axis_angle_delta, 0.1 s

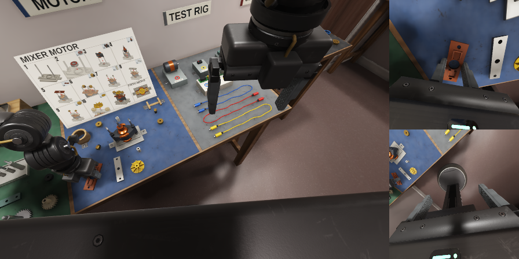R 298 -108 404, 0 0 -100, 0 -100 0, 110. L 321 361 13, 0 0 -100, -10 -99 0, 35. Base. Camera 119 -5 622, 52 -4 -85, -7 -100 0

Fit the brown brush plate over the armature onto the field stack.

right position: 0.0 0.0 0.0
left position: 0.2 -0.2 1.0; gripper: 3.0
base: 0.0 0.0 0.0
